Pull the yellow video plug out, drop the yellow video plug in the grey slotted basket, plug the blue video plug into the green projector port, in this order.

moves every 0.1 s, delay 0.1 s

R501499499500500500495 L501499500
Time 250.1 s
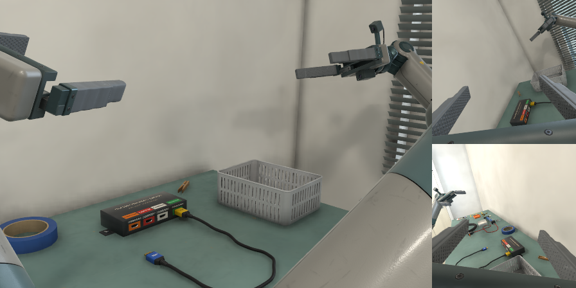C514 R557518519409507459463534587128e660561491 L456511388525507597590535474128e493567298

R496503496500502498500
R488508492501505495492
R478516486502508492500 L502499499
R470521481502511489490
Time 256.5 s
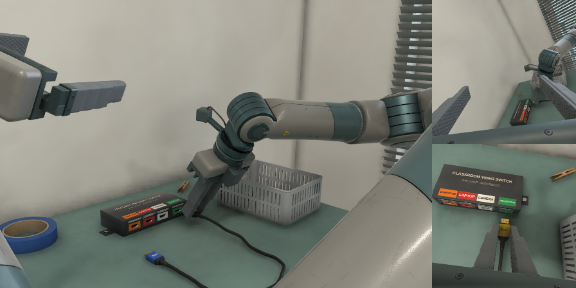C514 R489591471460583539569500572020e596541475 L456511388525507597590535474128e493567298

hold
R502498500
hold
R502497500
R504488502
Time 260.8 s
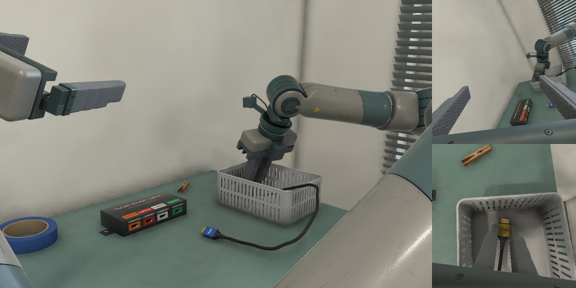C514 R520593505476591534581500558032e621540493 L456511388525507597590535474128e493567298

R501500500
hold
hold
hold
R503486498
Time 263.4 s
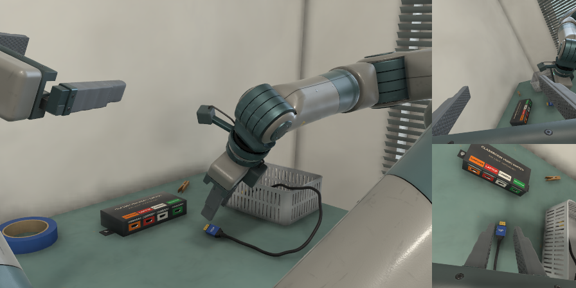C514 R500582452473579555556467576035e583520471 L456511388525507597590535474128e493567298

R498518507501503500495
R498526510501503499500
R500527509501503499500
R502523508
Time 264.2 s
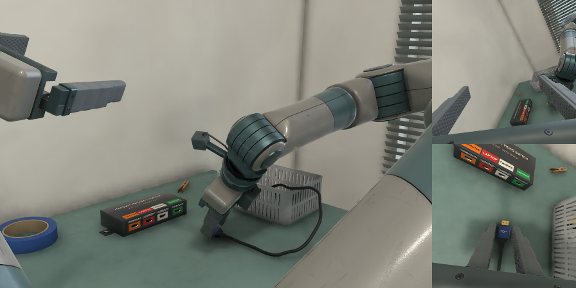C514 R500594456476578557559465573030e583527468 L456511388525507597590535474128e493567298

hold
hold
R502499500500500500497
R501499500500500500496
hold
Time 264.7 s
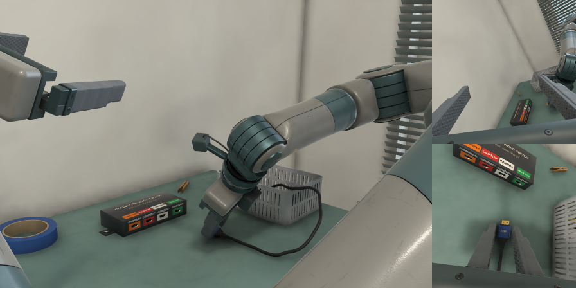C514 R500594456476578557559465573028e583527469 L456511388525507597590535474128e493567298

R501499500500500501497
hold
R502499500500500500497
R502499500500500500500
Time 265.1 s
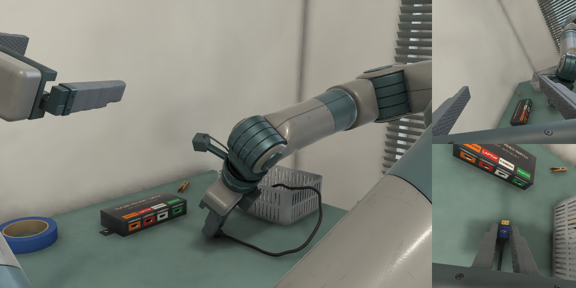C514 R500594456475578557559465573020e583527469 L456511388525507597590535474128e493567298

R502499500500500500497
hold
hold
R501500500498500501500
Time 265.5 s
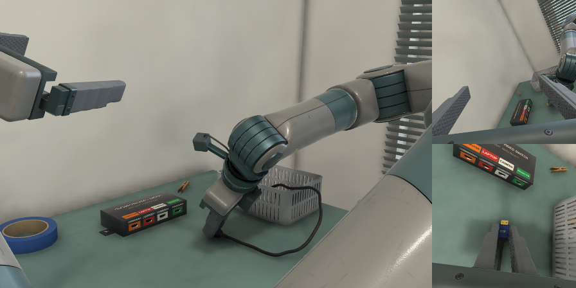C514 R500594456475578557559465573020e583527469 L456511388525507597590535474128e493567298

R502501501495500504500
R502503501492500506500
R502504502491500507500
R502506502490500508500
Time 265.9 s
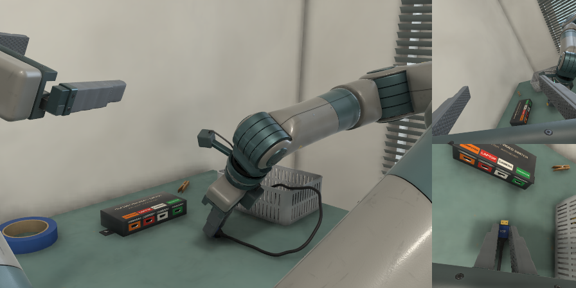C514 R500594457472580553560472575019e586527471 L456511388525507597590535474128e493567298

R503507502490500508500
R503508501489500508500
R502509501489500508496
R502510501489500507509
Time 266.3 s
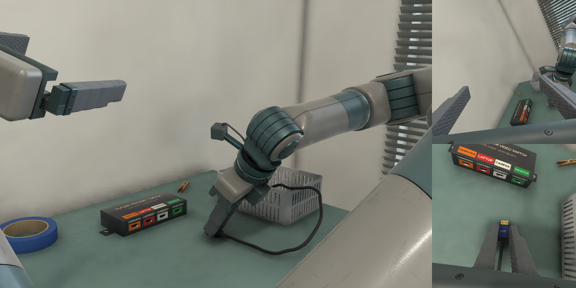C514 R500594457463582543562488577020e594531478 L456511388525507597590535474128e493567298

R502510501490500507500
R502510501492500505500
R501503501495500504509
hold
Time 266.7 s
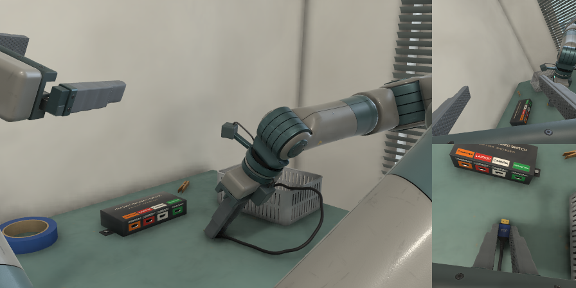C514 R501596457457583535562499578021e600534482 L456511388525507597590535474128e493567298

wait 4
R501502500500500500490
R500501501
R496495506
R490488512500501500500
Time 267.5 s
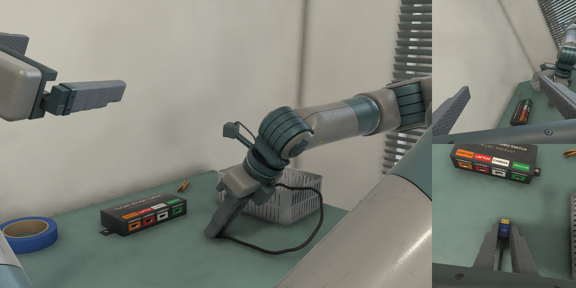C514 R501596457457584534562500578021e600534482 L456511388525507597590535474128e493567298

R481487523500504500500
R475491530500506501500
R472496532500506501500
R473499530500505501500
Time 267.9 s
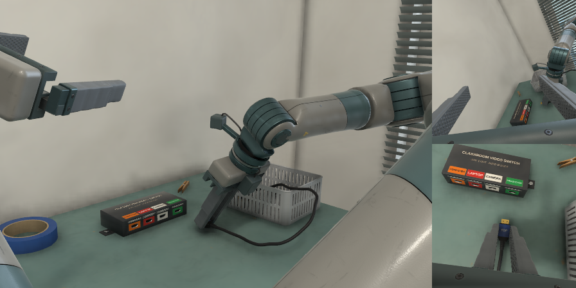C514 R493594466459584536566500575020e596531480 L456511388525507597590535474128e493567298

R478499524
R484498518501502501500
R491498510
hold
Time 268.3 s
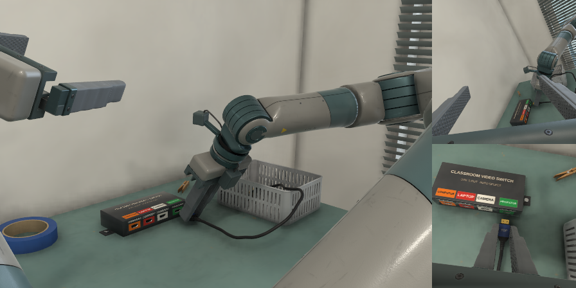C514 R487594473460584538569500573020e593530478 L456511388525507597590535474128e493567298

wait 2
R501499500
hold
R500499501499500500500
R499499501
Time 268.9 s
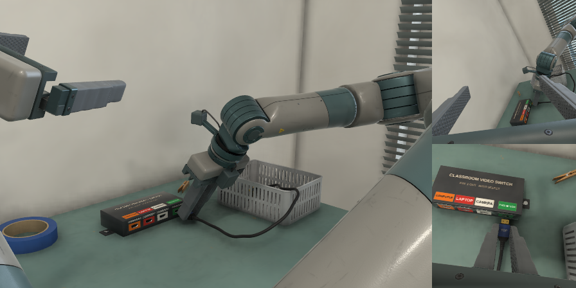C514 R486594473460583538569500573020e593530478 L456511388525507597590535474128e493567298

R497499503
R496499503
R496498504
R497498504
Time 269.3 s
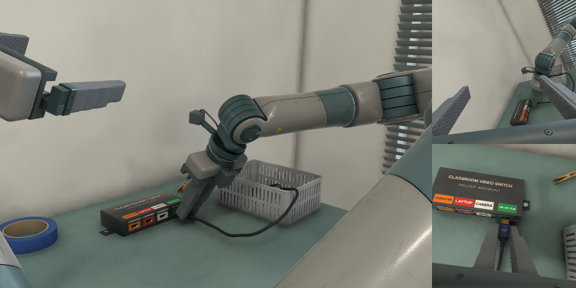C514 R485594474460584537569500573020e592530477 L456511388525507597590535474128e493567298

R497498505
R496499506500501501500
R494499508
R493499509
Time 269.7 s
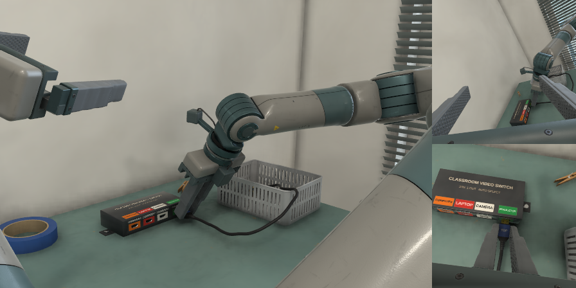C514 R484594474461585536569501573020e591530476 L456511388525507597590536474128e493567298

R492499511
R490499512
R500500501501500501500
R500500502
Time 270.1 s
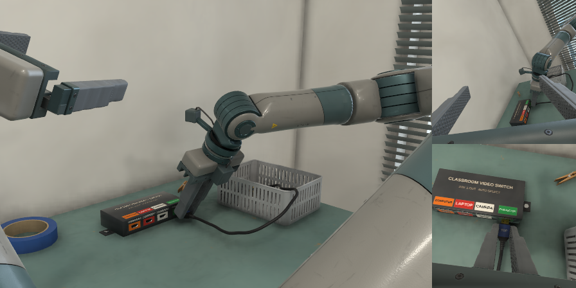C514 R484594474462586535569501572020e591529476 L456511388525507597590536474128e493567298

hold
R501499502501500502500
hold
hold
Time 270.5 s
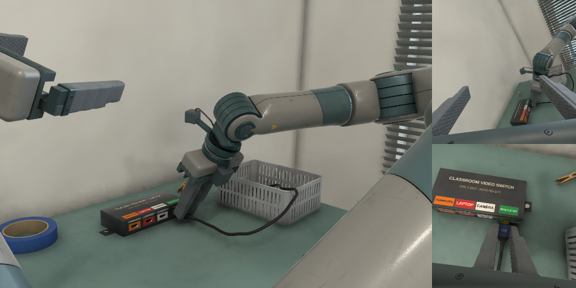C514 R484594474461585536569501573020e591530476 L455511388525507597590535474128e492567298

R500498504502501502500
hold
hold
hold
